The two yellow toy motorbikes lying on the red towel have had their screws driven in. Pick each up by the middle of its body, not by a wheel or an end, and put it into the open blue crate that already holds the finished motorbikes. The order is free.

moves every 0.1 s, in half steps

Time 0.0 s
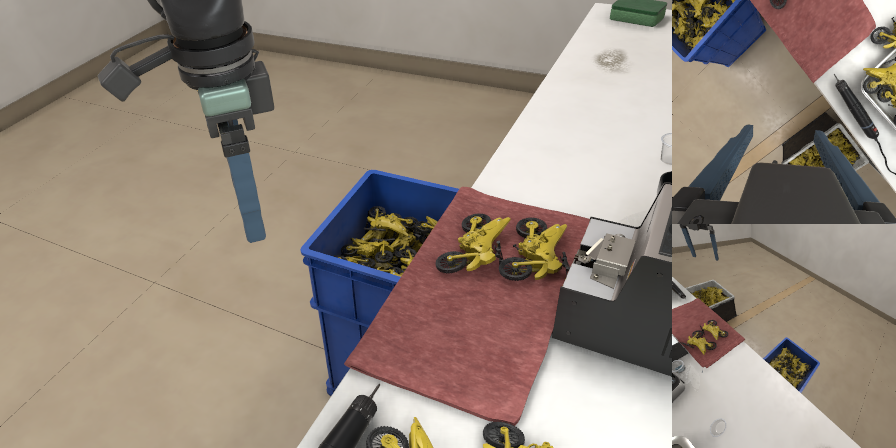C539 R472595374500600500526500403080e472535450

R500500500500500500484
R516500508500494500500
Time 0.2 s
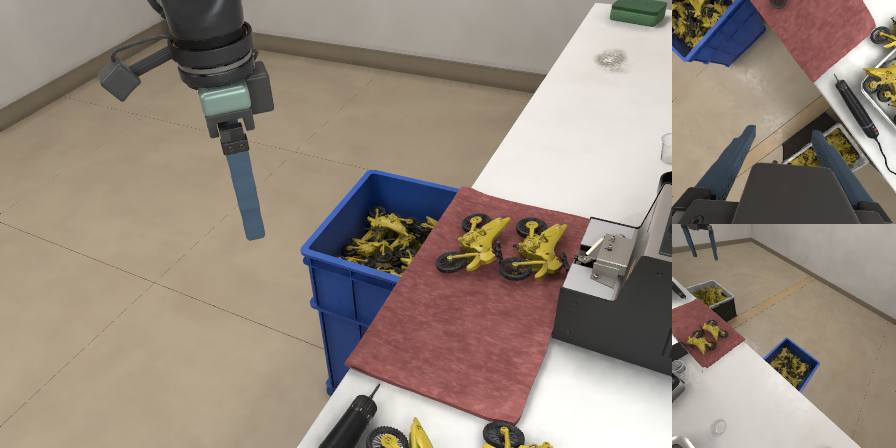C539 R472595374500600500526500403073e472535450

R541500522500482500500
R566500534500474500500
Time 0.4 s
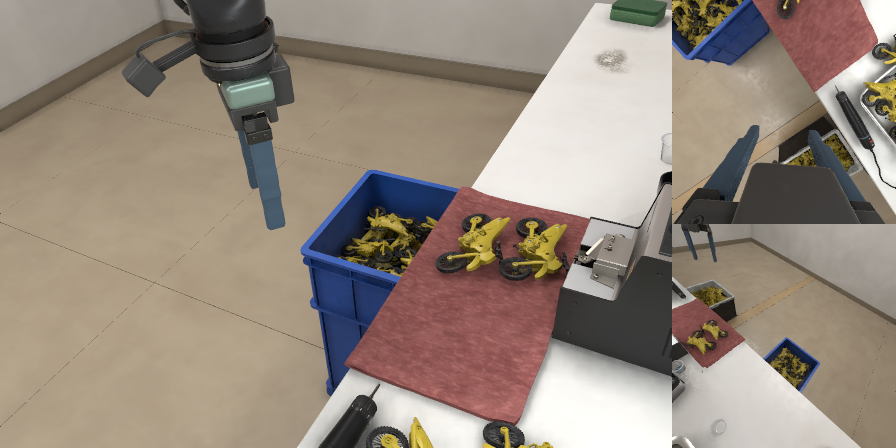C539 R478595378500600500535500406064e472535452

R582500542500468500500e502492532
R588500546500464500500e505488528
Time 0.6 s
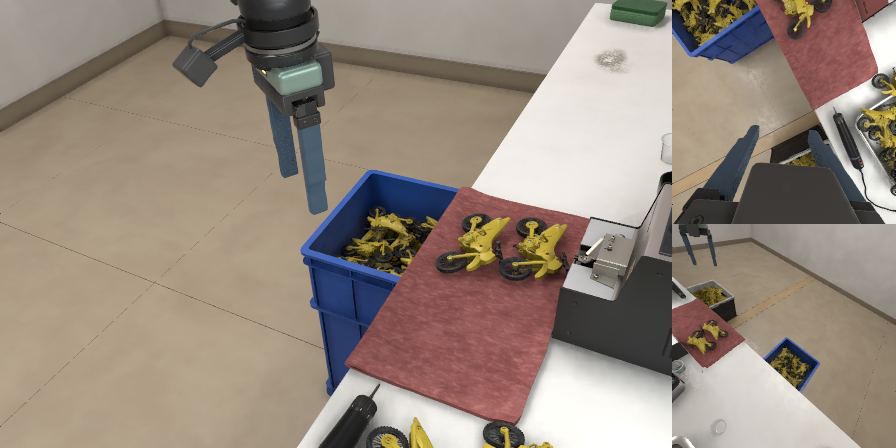C539 R488595382500600500547500411064e472534455

R588500546500464500500e505490522
R588500546500464500500e505490517
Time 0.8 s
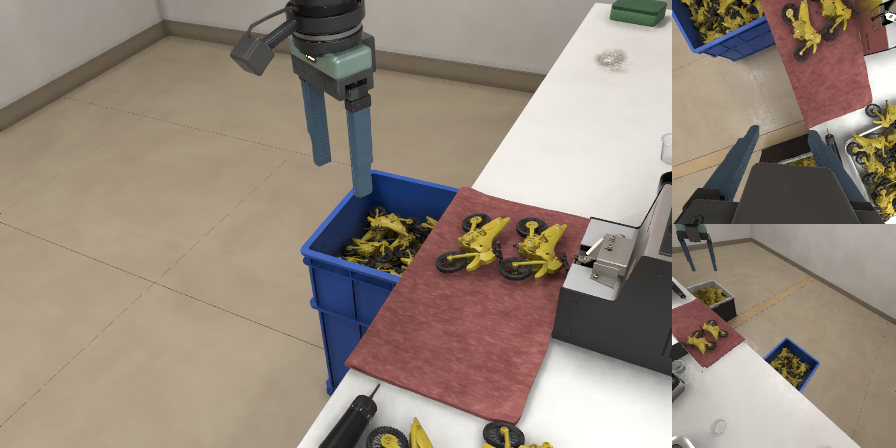C539 R498596387500600500558500419064e473533458

R588500546502464499500e507488512
R590500545502464499500e511486506
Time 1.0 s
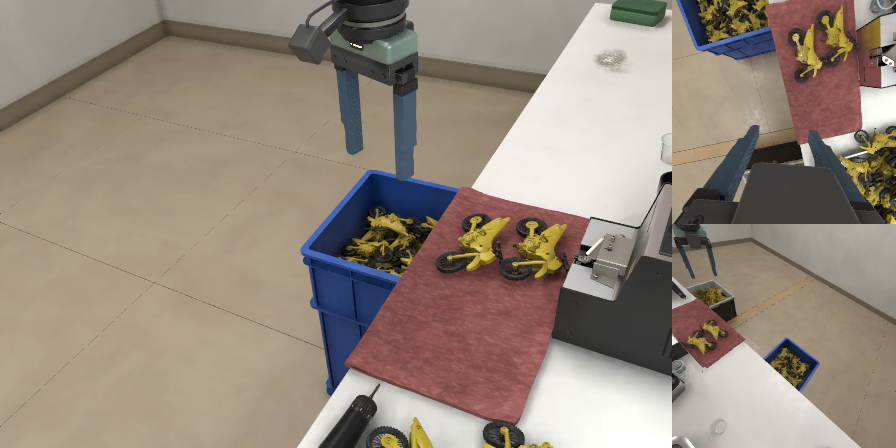C539 R508595393499600500569501428064e474532460

R589500544499464498500e514484503
R586500543499466498500
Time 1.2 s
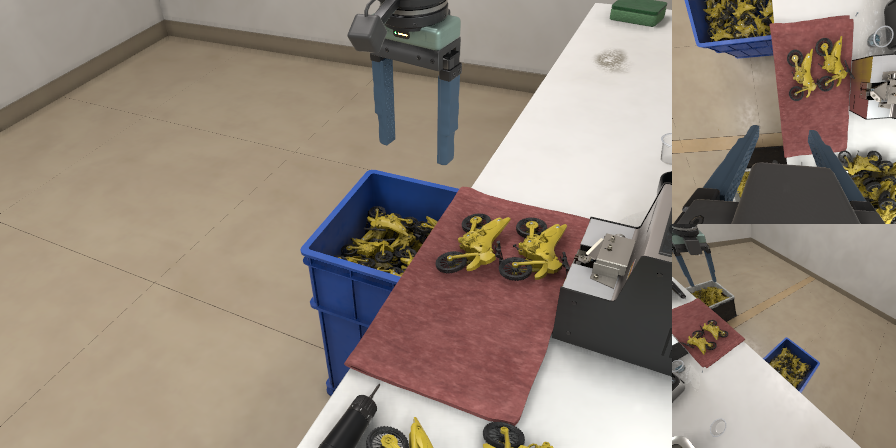C539 R518595397500600500579500438064e475530460

R582500542500468500500
R572500538500470500500
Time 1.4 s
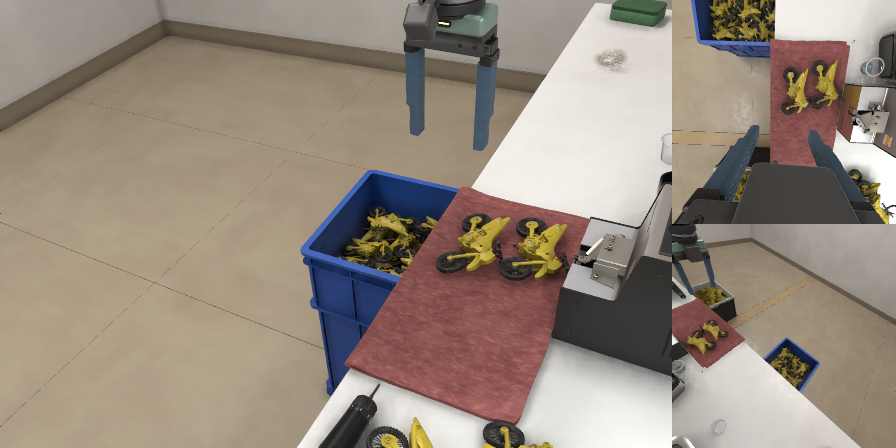C539 R527596402499600500586501448064e477528459

R560500532501476497500
R541498520501484497500
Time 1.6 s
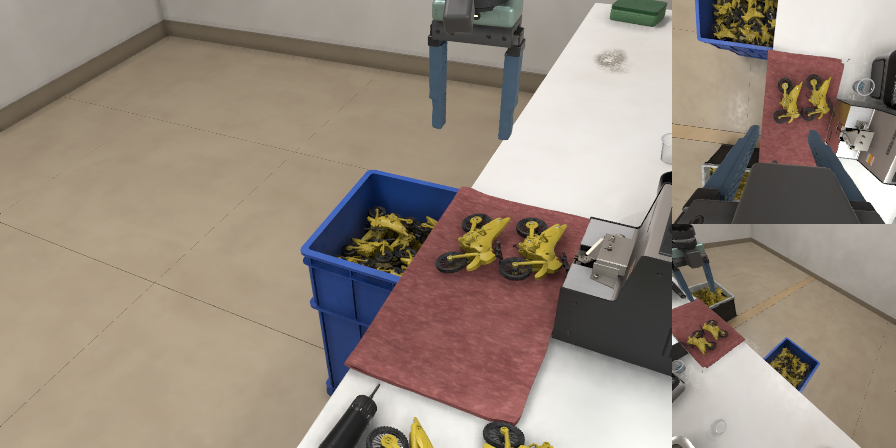C539 R532596404500600500589500455064e479526458

R516498507
hold
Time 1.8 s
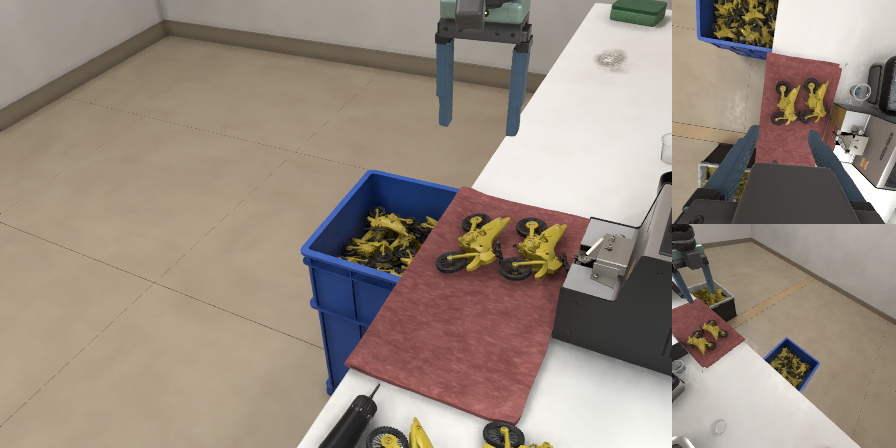C539 R534595405500600500590500457064e480526457

hold
R498502501
R500510500e503504503
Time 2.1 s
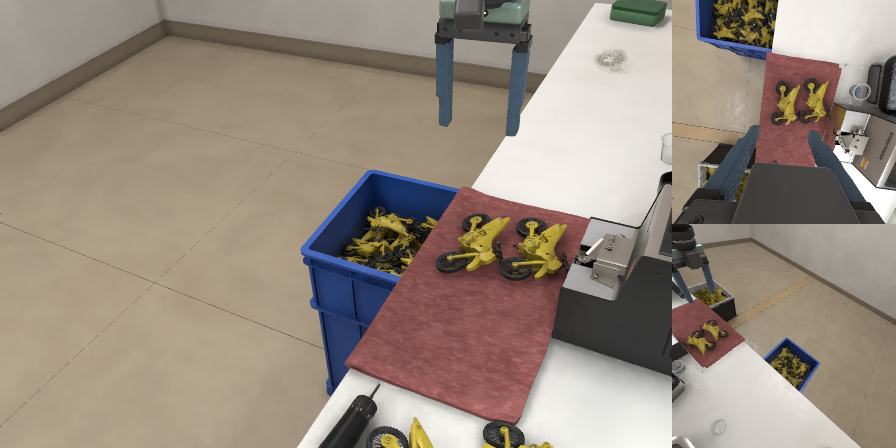C539 R534595405500600500590500457064e479526457

R500524500e503518503
R500536500e501534502
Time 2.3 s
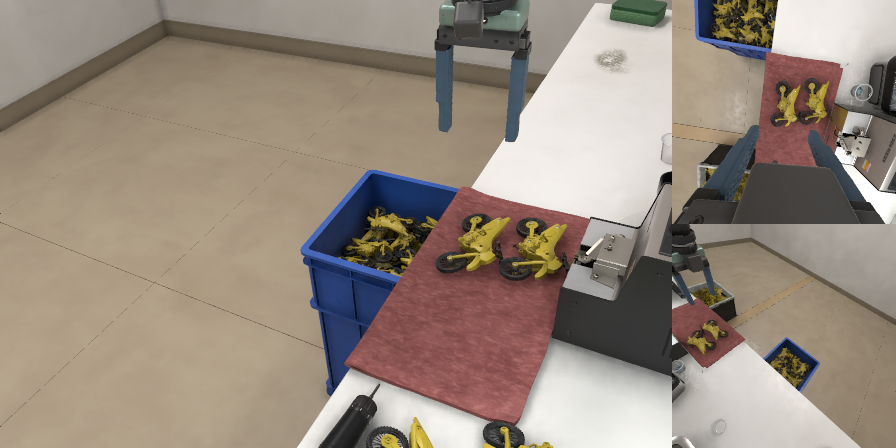C539 R534598405500600500590500457064e480528458

R500546500e499542498
R500548500e498542496
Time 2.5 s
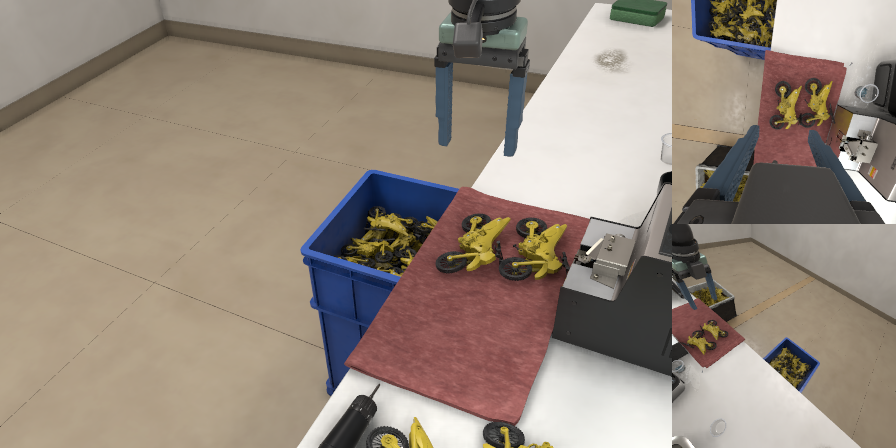C539 R534603405500600500590500457064e480532457

R500542500e499540498
R500538500e500538500
